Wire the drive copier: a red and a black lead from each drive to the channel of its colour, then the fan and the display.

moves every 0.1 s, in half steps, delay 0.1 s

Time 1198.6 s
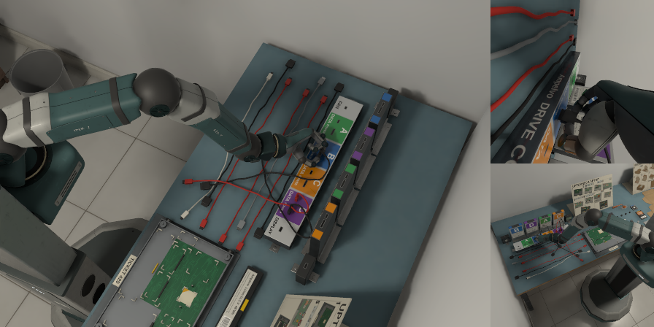C563 R528844424572557462553488584007t518531606i519562607m506545563e437736410

R498516497493498504500t504521488
R498518497492496505500i502481490
R499516498492496505500
hold
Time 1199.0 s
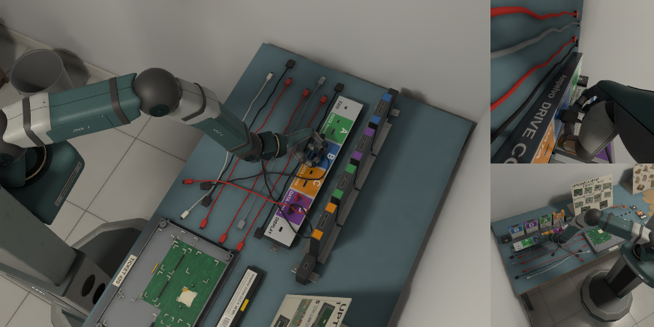C563 R528845424572557461552493585007t518531606i520563607m506545563e437736410

hold
R498512497500500500500t505519490i502482491
R498508497503502498500t505517492i501484493
R498504497503502498500t504515493i501486494
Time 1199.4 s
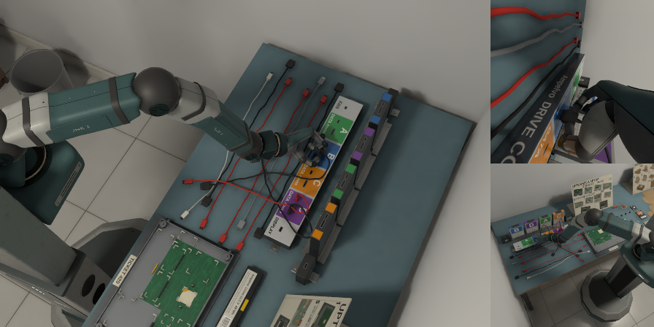C563 R528845424572557461552493585007t518531606i518562607m506545563e437736410

R500502496503502498500t504514493i502488495
R500502496t504513494i502489496
R501502494
Rt503512494i502490496
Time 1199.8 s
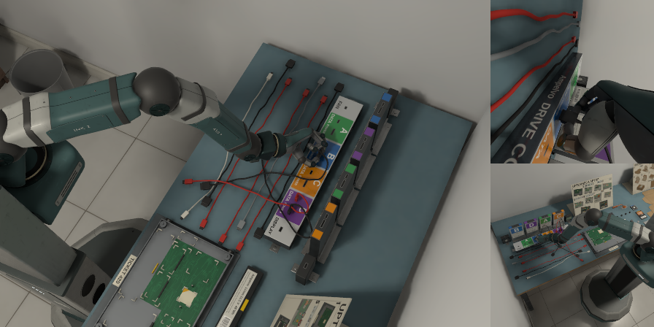C563 R528845424572557461553491585008t519531606i518563608m506545563e437736410

hold
hold
R500502496t502511495
R501500497498500501500
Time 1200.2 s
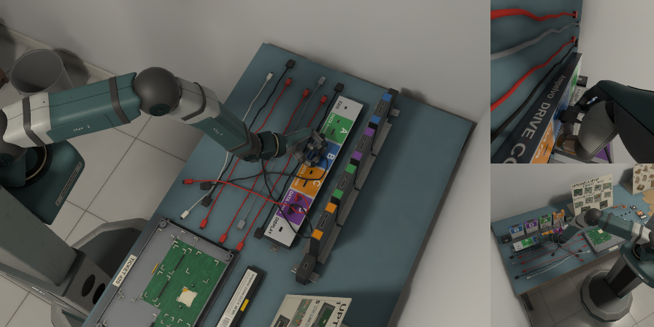C563 R528844424572557461553491585008t519531606i518563608m506545563e437736410

Ri501491496
R501500497498500501500
hold
hold
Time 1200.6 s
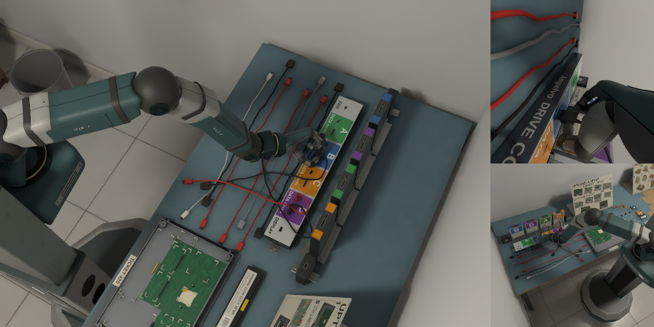C563 R528844424572557461552492585008t519531606i518563608m506545563e437735410

hold
R501500494498500501500
hold
R500500496498500501500
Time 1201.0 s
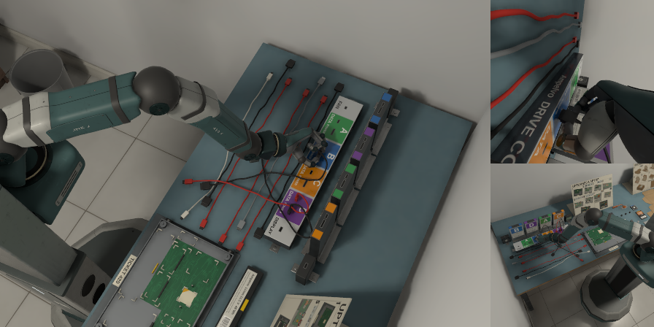C563 R528844424572557461552493585008t520530606i518563608m506545563e437735410

R500500496498500501500t501508497i501494498
Rt500505498i501496499m500500499
hold
hold
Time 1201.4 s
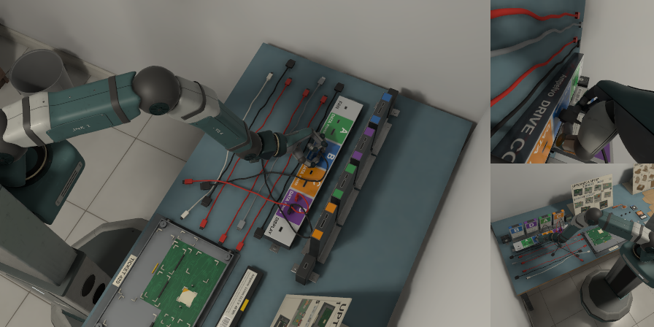C563 R528844424572557460552494585009t520530607i518563608m506545562e437735410

R499502498499500503500t500507496i501493497
R500504500500502504500t500508496i501492497m500500501
R502506499499500506500t500510495i501491496
R501508502499500506500t500511495i502490496
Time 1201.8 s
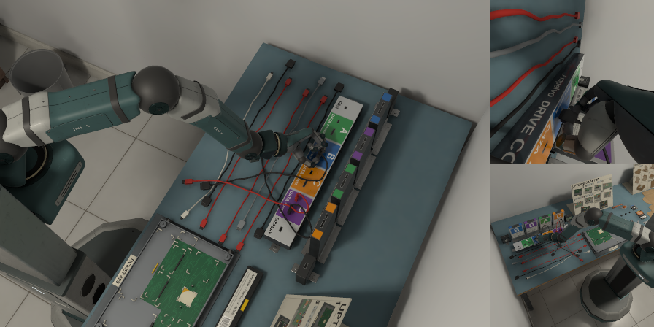C563 R528845424570559460552495585009t519530606i518563607m506545563e437734410

R501508502497500507500t501513494i502488495
R501510502498500508500t501514494i502487495
Rt502515493i502486493
Rt503516493i503485493
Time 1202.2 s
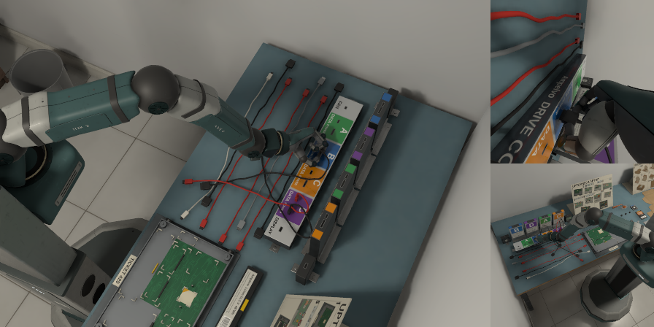C563 R528845424568562460552498585008t517531606i518563607m506545563e436734410

R499508498498500501500
hold
Rt503518491i503483491
R499510498497498502500t504522488i504479488
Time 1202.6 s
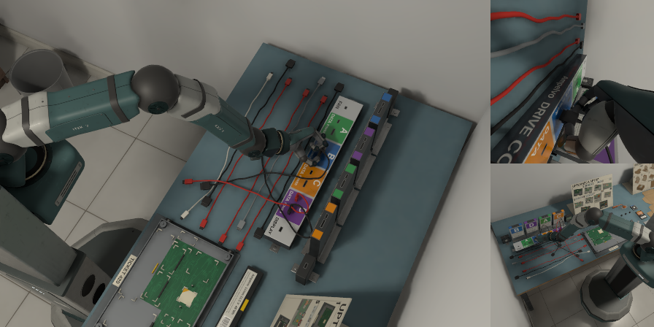C563 R528845425568562460552498585008t518531606i519563607m506545563e436734410

R500510500495498503500t504523488
R500512500495498503500
R498514501495498503500t504523487
R497516499495498503500
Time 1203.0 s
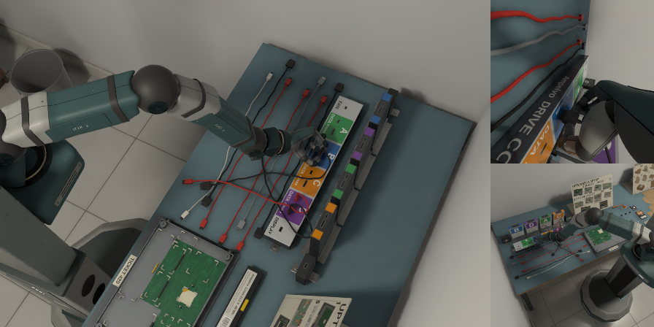C563 R528845425567561459551502586007t517531606i518562607m506545563e436734410

R497518499
hold
Rt503523488
hold
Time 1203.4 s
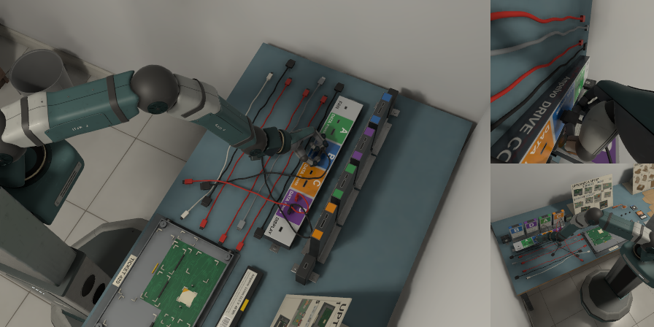C563 R528845425567561459550502586007t517531606i518562607m506545563e436734410

hold
R499514498497498502500
R498510497
R498508497494498501500
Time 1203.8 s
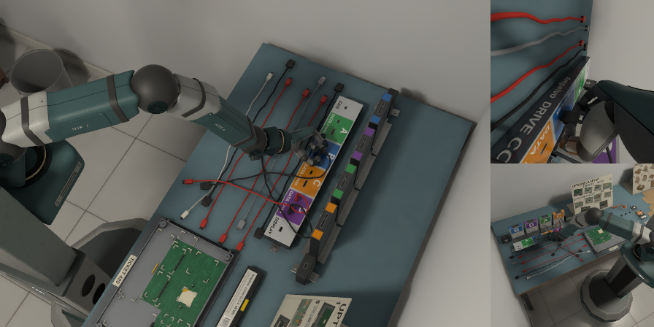C563 R528845425567562459550503587007t516532606i518563607m506545563e436734410

R498508497492496503500
R498508497493496504500
R498508497495498503500
R496510498
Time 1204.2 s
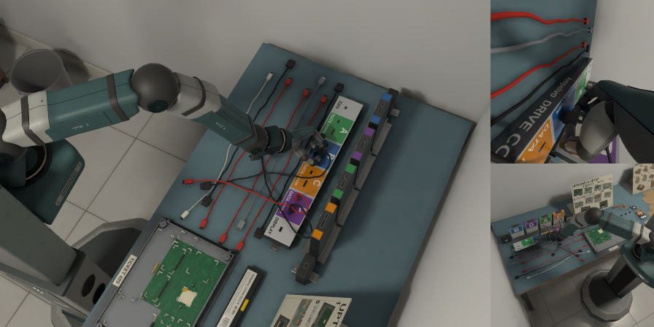C563 R528845425567561458548508587007t516532606i518563607m506545563e436733410

R496514498
R496516498
R496516498500502500500
hold
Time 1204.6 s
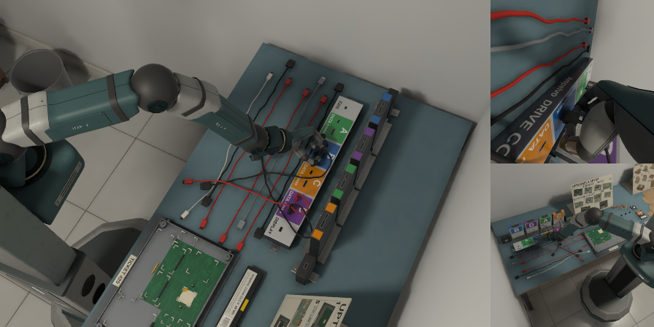C563 R528846425567561458548507587007t515532606i518563607m506545563e436734410

R494516499500500500500
hold
hold
R496516498
